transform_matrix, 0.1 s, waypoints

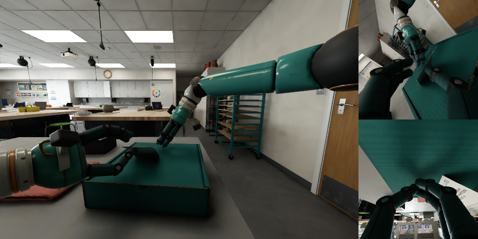R 616 36 100, 2 56 -83, -100 5 1, 0, tips 0 -7 144, 12 3 145, -12 2 146. L 482 106 141, 75 -66 -4, -44 -45 -78, 20, tips 0 20 146, 12 -18 147, -12 -18 146. Base. Head -3 8. Camera 197 -5 241, 99 -5 -14, -5 -100 0
right matrix: -0.042 -0.999 0.022 0.616 -0.824 0.047 0.565 0.036 -0.565 0.005 -0.825 0.100; gripper: 0.000; thumb: 0.000 -0.007 0.144; index: 0.012 0.003 0.145; middle: -0.012 0.002 0.146
left matrix: -0.495 -0.440 0.749 0.482 -0.602 -0.448 -0.661 0.106 0.627 -0.778 -0.043 0.141; gripper: 0.020; thumb: 0.000 0.020 0.146; index: 0.012 -0.018 0.147; middle: -0.012 -0.018 0.146
base: 0.000 0.000 0.000
head: -0.052 0.140

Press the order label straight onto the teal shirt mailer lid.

right matrix: -0.048 -0.998 0.027 0.618 -0.823 0.055 0.565 0.034 -0.566 0.005 -0.824 0.110; thumb: 0.000 -0.005 0.145; index: 0.012 0.002 0.145; middle: -0.012 0.002 0.145
left matrix: -0.498 -0.440 0.747 0.496 -0.601 -0.447 -0.663 0.095 0.626 -0.779 -0.042 0.141
head: -0.050 0.151
